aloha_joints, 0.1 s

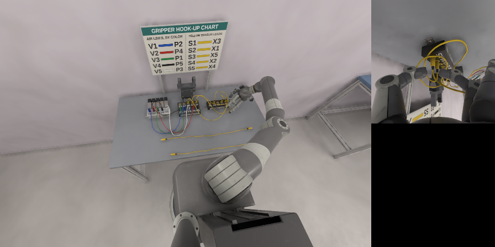R joints 66 106 96 46 147 -97 32, 685 -319 928, 29 61 -73, -88 47 4, 25, tips 0 -25 158, 30 125 157, 0 23 160, -30 125 157. Torso joints 909. Base. Camera 7 146 1763, 51 -8 -86, -15 -99 0
[1.146, 1.855, 1.674, 0.803, 2.563, -1.688, 0.558, 0.16, 0.000, -0.025, 0.158, 0.030, 0.125, 0.157, 0.000, 0.023, 0.160, -0.030, 0.125, 0.157, 0.909, 0.000, 0.000, 0.000]

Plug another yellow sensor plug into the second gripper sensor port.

[1.166, 1.816, 1.681, 0.799, 2.610, -1.747, 0.584, 0.16, 0.000, -0.025, 0.158, 0.030, 0.125, 0.157, 0.000, 0.023, 0.160, -0.030, 0.124, 0.157, 0.909, 0.000, 0.000, 0.000]
